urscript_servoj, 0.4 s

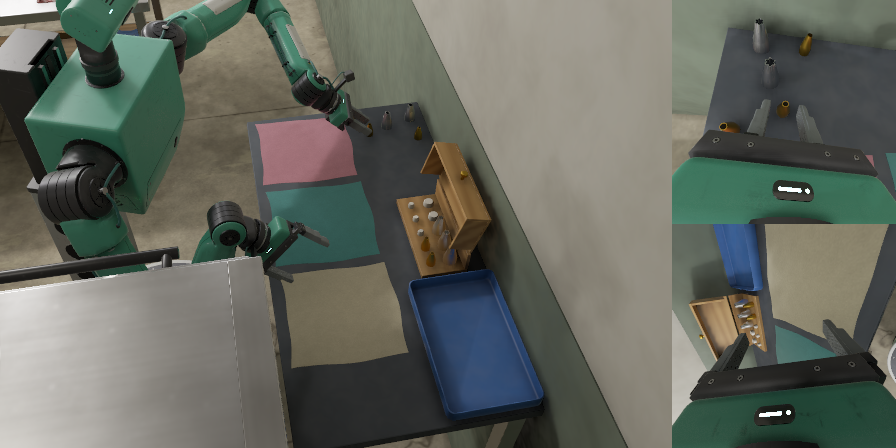R joints 21 14 -8 140 -156 109 -89, 528 -195 992, 68 24 -69, -60 -36 -71, 110. L joints 75 72 -96 127 23 -69 88, 578 376 895, 71 20 -67, 26 -96 -1, 39. Torso joints 608. Base. Camera 751 -1061 2126, -12 65 -75, 99 17 0
servoj([0.3682, 0.2452, -0.1337, 2.4440, -2.7148, 1.8984, -1.5614]) # right
rq_move(0) # right
servoj([1.3014, 1.2592, -1.6707, 2.2251, 0.4023, -1.2034, 1.5405]) # left
rq_move(164) # left
set_torso([0.608])
set_base([0.000, 0.000, 0.0000])

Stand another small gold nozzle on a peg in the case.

servoj([0.3652, 0.2458, -0.1343, 2.4453, -2.7164, 1.8961, -1.5617]) # right
servoj([1.2960, 1.2422, -1.7059, 2.1899, 0.3689, -1.1747, 1.5661]) # left
set_torso([0.609])
set_base([0.000, 0.000, 0.0006])
